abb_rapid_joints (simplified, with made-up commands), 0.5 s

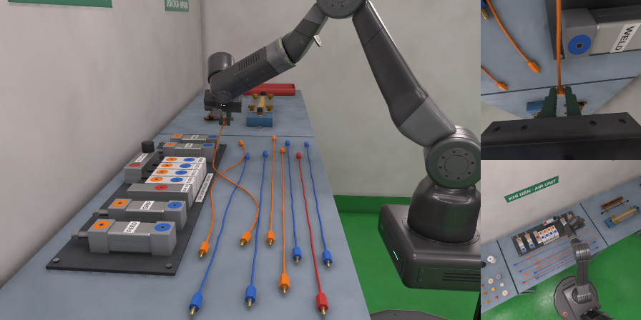R joints 16 45 74 -44 55 -82, 619 -343 884, 6 -61 -79, 100 2 5, 14. Torso joints 320. Base. Camera 456 857 1194, 9 -93 -34, -100 -9 -1
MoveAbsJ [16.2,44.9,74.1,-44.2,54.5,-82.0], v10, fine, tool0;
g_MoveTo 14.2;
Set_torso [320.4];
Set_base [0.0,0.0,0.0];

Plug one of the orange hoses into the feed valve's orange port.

MoveAbsJ [13.6,42.3,60.7,-16.3,69.7,-92.0], v300, fine, tool0;
g_MoveTo 0.0;
Set_base [0.0,-0.1,0.0];
